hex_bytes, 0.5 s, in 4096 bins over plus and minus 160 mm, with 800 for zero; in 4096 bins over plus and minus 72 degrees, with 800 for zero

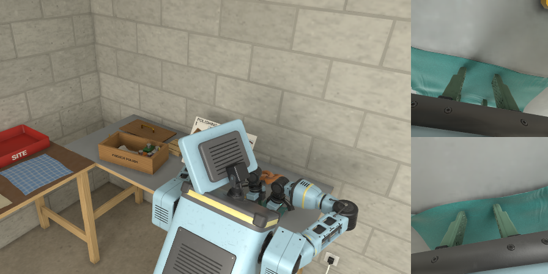R 396 1121 1246, -4 100 3, -62 0 -78, 47. L 333 1120 1297, 20 97 -16, 62 0 79, 46. Base. Camera 1137, 3 48 88, 100 -6 0

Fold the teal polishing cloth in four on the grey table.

7FF7FF84A8047FC80091C80F7FF8388038047FF944800800800
